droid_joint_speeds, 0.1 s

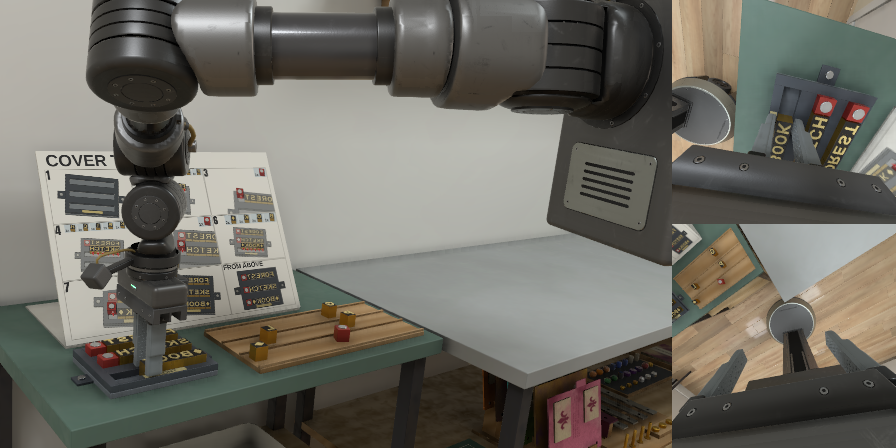R joints 140 3 -88 116 -67 46 -147, 316 8 451, 0 0 -100, 0 -100 0, 110. L joints 81 76 -111 94 -60 -5 35, 384 575 32, 0 0 -100, 95 30 0, 24. Torso joints 800. Camera -509 710 430, 90 -39 -21, -37 -92 10

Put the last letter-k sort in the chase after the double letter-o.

[0.01, 0.00, 0.01, 0.01, 0.00, 0.00, 0.02, 0.00, 0.00, 0.01, 0.00, 0.02, 0.00, -0.01, 0.00, 0.68, 0.000]
